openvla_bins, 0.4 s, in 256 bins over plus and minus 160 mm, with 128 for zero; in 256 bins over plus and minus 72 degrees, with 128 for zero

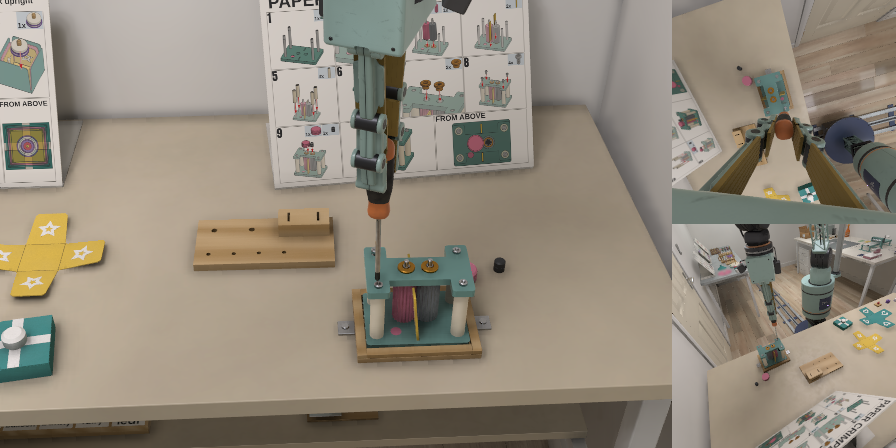R 46 -70 1006, 1 78 63, -36 59 -72, 29. Base. Camera 869, 0 -77 -63

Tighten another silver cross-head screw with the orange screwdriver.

127 130 125 128 79 89 29 128 128 128
